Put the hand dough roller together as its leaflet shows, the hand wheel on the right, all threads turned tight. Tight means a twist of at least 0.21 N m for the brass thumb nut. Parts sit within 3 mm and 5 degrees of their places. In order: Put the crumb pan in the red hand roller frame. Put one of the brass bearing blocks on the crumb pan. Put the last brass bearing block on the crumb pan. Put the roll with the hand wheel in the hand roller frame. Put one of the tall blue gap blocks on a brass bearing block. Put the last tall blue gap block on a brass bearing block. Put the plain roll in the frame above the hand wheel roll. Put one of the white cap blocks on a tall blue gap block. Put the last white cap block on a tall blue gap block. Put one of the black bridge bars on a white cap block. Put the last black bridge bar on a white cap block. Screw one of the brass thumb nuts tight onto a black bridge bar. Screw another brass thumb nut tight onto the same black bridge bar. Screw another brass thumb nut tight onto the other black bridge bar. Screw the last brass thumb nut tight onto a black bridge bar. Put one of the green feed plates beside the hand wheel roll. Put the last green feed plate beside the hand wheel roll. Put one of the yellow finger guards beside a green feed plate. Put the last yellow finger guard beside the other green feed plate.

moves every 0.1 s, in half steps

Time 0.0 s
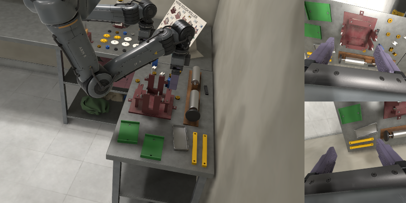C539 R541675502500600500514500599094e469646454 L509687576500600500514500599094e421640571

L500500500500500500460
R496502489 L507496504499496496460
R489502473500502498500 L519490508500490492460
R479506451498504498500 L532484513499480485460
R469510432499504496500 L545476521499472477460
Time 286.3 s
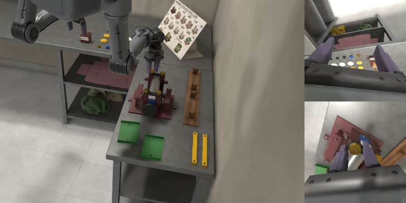C539 R525732604500600500580500561036e487674528 L414710658509599514414500552094e375668567

R500500500502390500500
R500500500502390500500
R500500500500388500500
R500500500500388500500
R500500500500388500500
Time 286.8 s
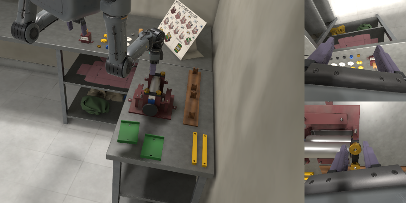C539 R525732604500600500485500599036e483675524 L414710658509599515414500552094e375668567

R500500500500390500500
R500500500500390500500
R500500500500388500500
R498500500500388500500
R498500502500390500500
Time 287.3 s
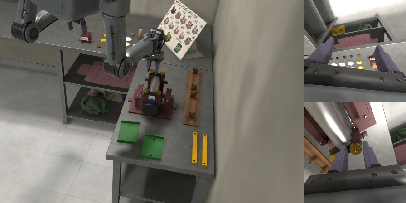C539 R525732604500600500406500534036e482675524 L414710658509599515414500552094e375668567

R500500502500390500500
R500500500500388500500
R500500500500388500500
R500500500500388500500
R500500500500388500500
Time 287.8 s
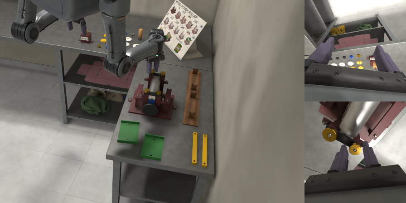C539 R525732604500600500425500434036e482674527 L414710658509599515414500552094e375668567

R500500500500390500500
R500500500500398500484
R500500500500436500500
R500500500500478500500
hold
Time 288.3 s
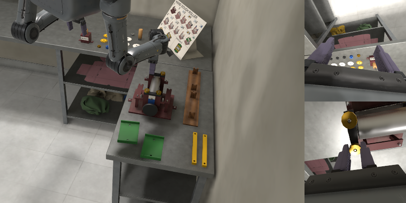C539 R525732604500600500486500401026e484674530 L414710658509599515414500552094e375668567

hold
hold
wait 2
R500500500500548500500
R500500500500596500500
R500500500500612502500
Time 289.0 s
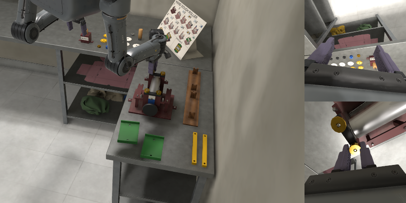C539 R525732604500600500444500417025e483674528 L414710658509599514414500552094e375668567

R500500500500612502500
R500500500500612500500
R500500500500612500500
R500500500500612500500
R500500500500612502500
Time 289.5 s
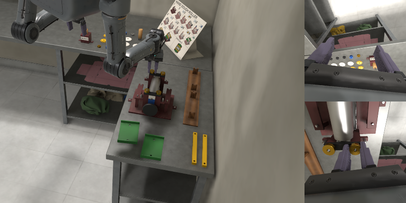C539 R525732604500600500401500510025e482675525 L414710658509599514414500552094e375668567

R500500500500612500500
R500500500500610500500
R500500500502610500500
R500500500502612500500
R500500500500612500500
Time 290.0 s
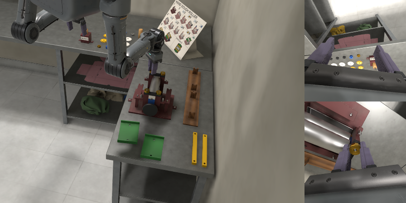C539 R525732604500600500461500592025e483675524 L414710658509599515414500552094e375668567

R500500500500612500500
R500500500502612500500
R500500500502612500500
R500500500502610500500
R500500500502610500500
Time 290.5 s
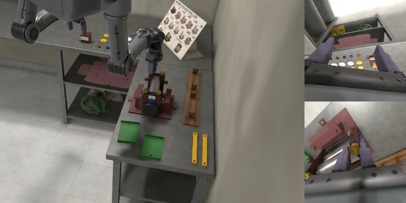C539 R525732604500600500562500579025e485674526 L414710658509599515414500552094e375668567

R500500500502612500500
R500500500502612500500
R500500500500612500500
R500500500500604500511
R500500500500564500500
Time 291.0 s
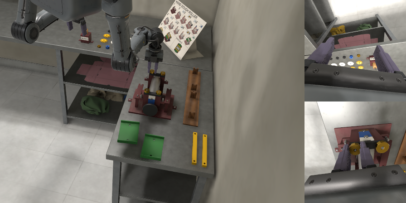C539 R525732604500600500599500490025e488673532 L414710658509599515414500552094e375668567

R500500500500522500500
hold
hold
R500500500
R500500500500490500500
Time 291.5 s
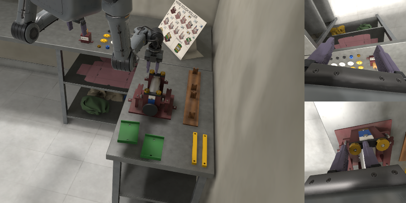C539 R525732604500600500599500487036e488673533 L414710658509599515414500552094e375668567

R500500500500452500500
R500500500500410500500
R500500498500392500500
R500500498500388500500
R500500500502388500500
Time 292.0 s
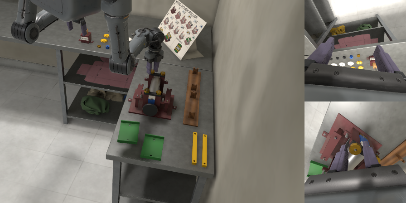C539 R525732604500600500573500569036e486674528 L414710658509599514414500552094e375668567

R500500500502390500500
R500500500500390500500
R502500500500388500500
R500500500500388500500
R498500500500390500500
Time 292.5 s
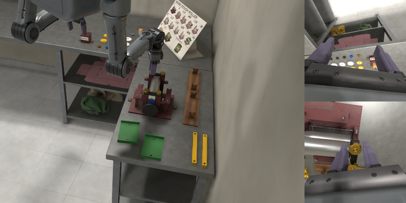C539 R525732604500600500485500599036e483674524 L414710658509599515414500552094e375668567

R500500500500388500500
R502500500500388500500
R500500500500390500500
R498500500500390500500
R498500502500388500500
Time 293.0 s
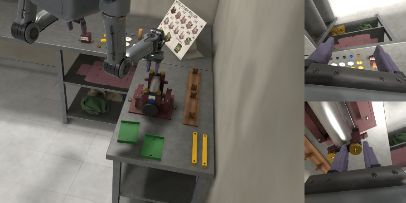C539 R525732604500600500403500524036e482675524 L414710658509599515414500552094e375668567

R500500502500388500500
R500500500500390500500
R500500500500388500500
R500500500500388500500
R500500500500388500500
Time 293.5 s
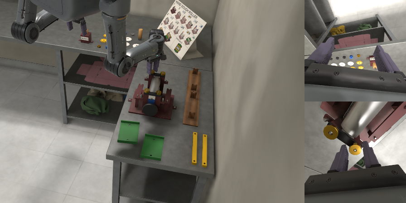C539 R525732604500600500432500426036e482674527 L414710658509599515414500552094e375668567

R500500500500390500500
R500500500500398500484
R500500500500436500500
R500500500500478500500
hold
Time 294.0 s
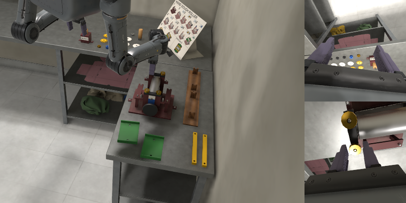C539 R525732604500600500487501401035e484674530 L414710658509599515414500552094e375668567

hold
hold
hold
hold
R500500500500548500500
R500500500500596500500
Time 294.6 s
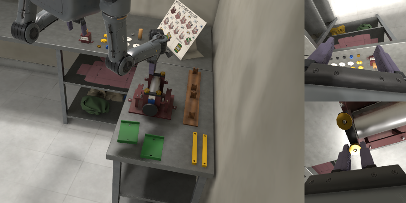C539 R525732604500600501472501404025e484674529 L414710658509599515414500552094e375668567

R500500500500612502500
R500500500500612502500
R500500500500612502500
R500500500500612502500
R500500500500612500500
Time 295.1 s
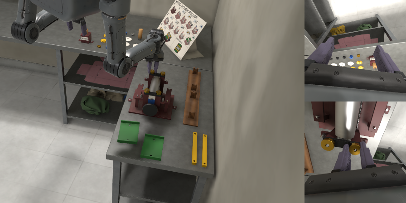C539 R525733604500600500402500478025e482674525 L414710658509599515414500552094e375668567

R500500500500612502500
R500500500500612502500
R500500500500610500500
R500500500500610500500
R500500500500612500500
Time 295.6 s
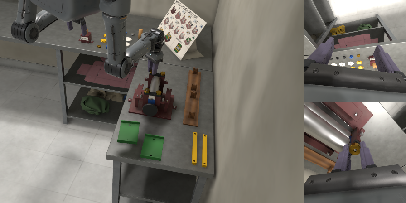C539 R525733604500600500434500575025e483675524 L414710658509599515414500552094e375668567

R500500500502612500500
R500500500502610500500
R500500500502610500500
R500500500502612500500
R500500500502612500500
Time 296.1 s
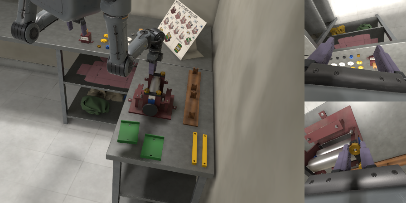C539 R525733604500600500544500590025e485674526 L414710658509599515414500552094e375668567

R500500500502612500500
R500500500502612500500
R500500500502612500500
R500500500502610500500e507498518
R500500500500602500511
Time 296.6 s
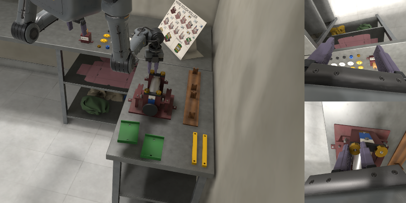C539 R525733604500600500600500505025e487674531 L414710658509599515414500552094e375668567

R500500500500564500500
R500500500502522500500
hold
R500500500500500500500
hold
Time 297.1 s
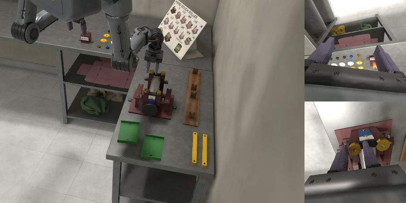C539 R525733604500600500599500486036e488673533 L414710658509599515414500552094e375668567

R500500500500492500500
R500500500500450500500
R500500500500408500500
R500500500500390500500
R500500500500386500500
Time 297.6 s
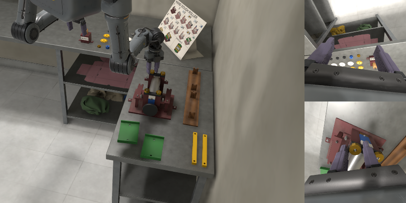C539 R525733604500600500585500552036e487674529 L414710658509599514414500552094e375668567

R500500500500386500500
R502498500502386500500
R500500498502388500500
R500500500500388500500
R500500500500386500500
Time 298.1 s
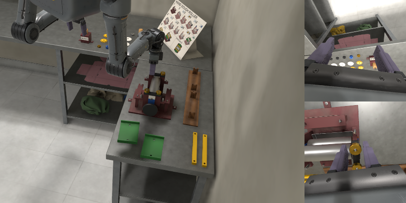C539 R525733604500600500493500600036e484675525 L414710658509599514414500552094e375668567

R500500500500386500500
R500500500500386500500
R500500502500386500500
R500500502500388500500
R498500500500388500500
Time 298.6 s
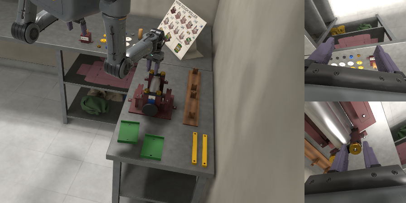C539 R525732604500600500408500540036e482675524 L414710658509599515414500552094e375668567

R498500500500386500500
R500500500500386500500
R502500500500386500500
R500500500500396500484
R500500500500436500500
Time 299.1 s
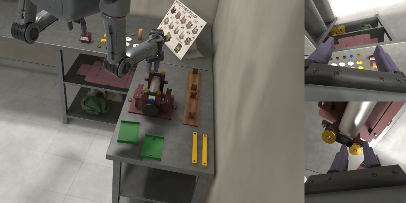C539 R525733604500600500415500448036e482675526 L414710658509599515414500552094e375668567

R500500500500478500500
hold
hold
hold
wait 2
R500500500500548500500
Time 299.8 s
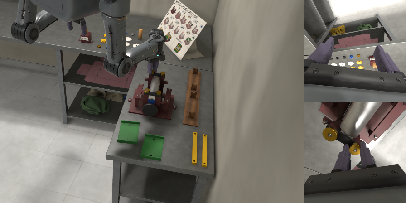C539 R525733604500600500417500444025e482675526 L414710658509599515414500552094e375668567

R500500500500596502500
R500500500500610502500
R500500500500612500500
R500500500500612500500
R500500500500612500500
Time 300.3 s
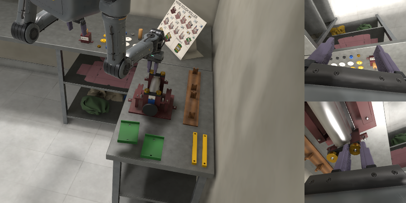C539 R525733604500600500406500535025e482675524 L414710658509599515414500552094e375668567

R500500500502612500500
R500500500502612500500
R502500500500610500500
R502500500500610502500
R502500500502612500500
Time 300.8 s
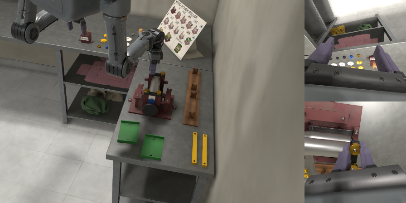C539 R525733604500600500485500599025e484675524 L414710658509599515414500552094e375668567

R502500500500610500500
R500500500500596500500
R500500500500582500500
R500500500500576500500
R500500500500576500500
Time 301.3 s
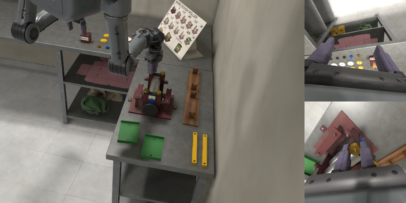C539 R525733604500600500572500569025e486674527 L414710658509599515414500552094e375668567

R500500498500576500500
R500500500500572500500
R500500500500546500500
R500500500500518500500
hold
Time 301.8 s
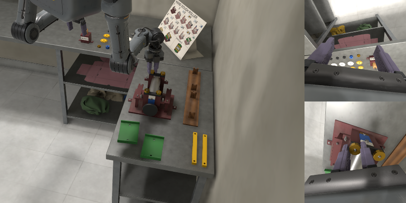C539 R525733604500600500594500534027e487674530 L414710658509599515414500552094e375668567

hold
R500500500500500500510
R500500500500500500507
hold
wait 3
R500498500500484500500
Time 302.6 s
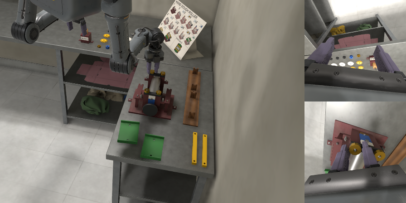C539 R525733604500600500594500534034e487674530 L414710658509599515414500552094e375668567

R500492500500458500500
R500488498500430500500
R500486500500406500500
R500484500500394500500
R500482500500392500500
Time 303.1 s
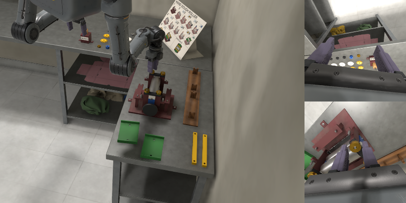C539 R525729604500600500549500587034e487674525 L414710658509599514414500552094e375668567

R500476498500416500500
R499464496500460500500
R498466498e500500490
R500484500e486500497
Re482500500
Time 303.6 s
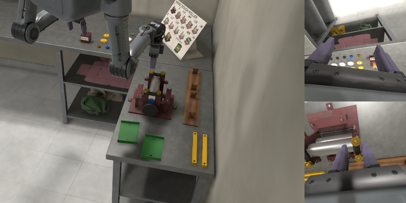C539 R525722603501600500512500599034e487675522 L414710658509599515414500552094e375668567

R498500500
Re485502503
R500500500502500500489
R495482485e481502492
R489454463e481502474
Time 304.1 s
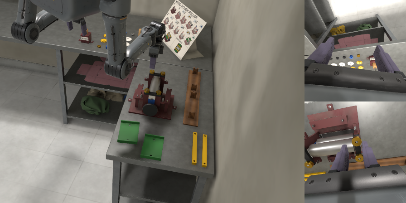C539 R524721602500600501513499599034e482675522 L414710658509599515414500552094e375668567

R481450435498498500500
R475466413498496502500
R469486402500496502500
R469504400
R469520402498496500500
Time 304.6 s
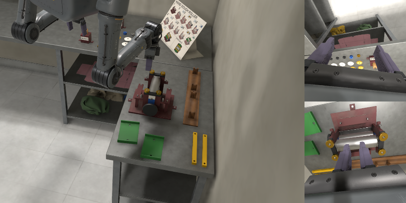C539 R517713579500600501510499599023e471674502 L414710658509599514414500552094e375668567

R471530404
R472538407500496500500
R471546410
R473554415500498500500
R476560419498498500500
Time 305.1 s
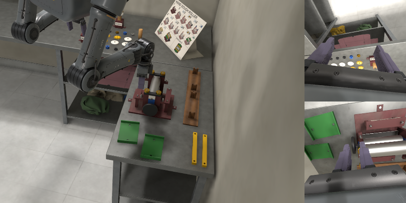C539 R510723556500600501507499600023e452664484 L414710658509599514414500552094e375668567

R478570428498496500500
R481578435
R482580447
R488582461e479494512
R495570476e499502506
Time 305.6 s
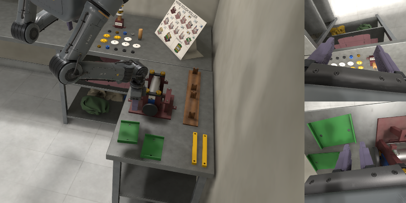C539 R504746537500600500505500600023e438658485 L414710658509599515414500552094e375668567

R498550489500498498500
R498530498
R500512500500500500500
hold
hold
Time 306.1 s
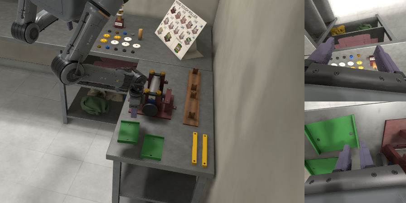C539 R504754536500600500505500600023e440659486 L414710658509599515414500552094e375668567

R500498500
B496497500
B485490500
B472482500
B462475500
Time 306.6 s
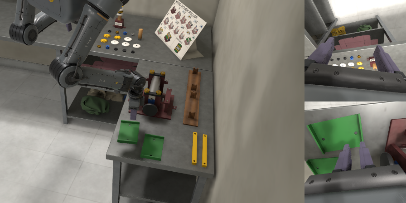C539 R504753532500600500505500600023e439659478 L414710654509598515414500552094e374668560

B458472500
B460474500
B467479499
B479487499
hold
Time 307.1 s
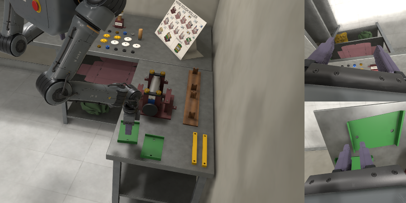C539 R499754505500600500505500600023e435659456 L410710627509599514415500552094e370668537

hold
hold
hold
hold
hold
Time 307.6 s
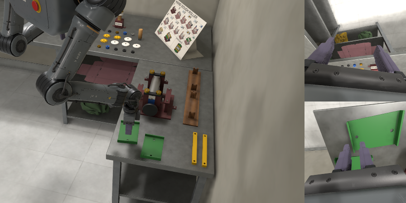C539 R499753506500600500505500600023e435659456 L410710629509599514415500552094e370668538

R493506496
R486514491
R480524488
R478528489
R485526493500498500500
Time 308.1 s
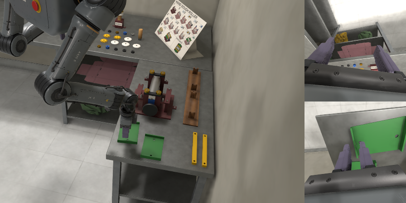C539 R495758504500600500505500600023e434658455 L410710629509599514414500552094e370668538

R495520497
R500510500
hold
hold
R498516500
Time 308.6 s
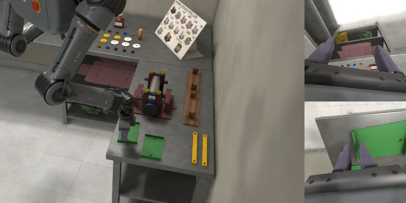C539 R495761504500600500504500600023e434659455 L410710629509599514414500552094e370668538

R496532499500502500500
R496536499
R498532500
R500518500
hold
